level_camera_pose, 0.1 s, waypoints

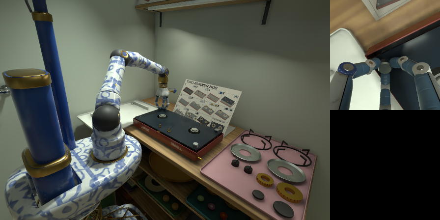R 1 442 1108, 1 100 0, -20 1 -98, 19, tips 0 -17 146, 15 9 146, -14 9 145. Base. Camera 527, 2 38 92, 100 -4 0
R500610527501600500480501402019t500500500i500500500m500500500 B500500500

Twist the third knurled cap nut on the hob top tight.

R500610527501600500482500402004t500504498i495497498m504496498
